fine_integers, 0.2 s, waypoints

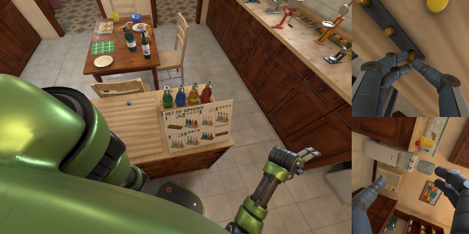R 513 -437 249, 64 -73 -24, 42 7 91, 80, tips 0 -49 145, 12 47 146, -12 48 146. L 154 563 60, -11 1 -99, 99 -13 -11, 2, tips 0 11 145, 12 -12 147, -12 -5 146. Base. Camera 93 32 885, 47 24 -85, 45 -89 0
51271,-43750,24895,15548,9417,2476,8000,0,-4941,14534,1152,4744,14613,-1151,4796,14645,15402,56339,5954,-22950,-20178,1114,217,0,1073,14467,1152,-1162,14713,-1152,-546,14558,0,0,0

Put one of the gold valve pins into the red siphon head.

51274,-43752,24894,15563,9418,2485,8045,0,-4998,14529,1152,4779,14613,-1152,4874,14635,18483,54206,9656,-23085,-20014,1123,0,0,758,14331,1152,-565,14499,-1151,-580,14554,-1,-6,2
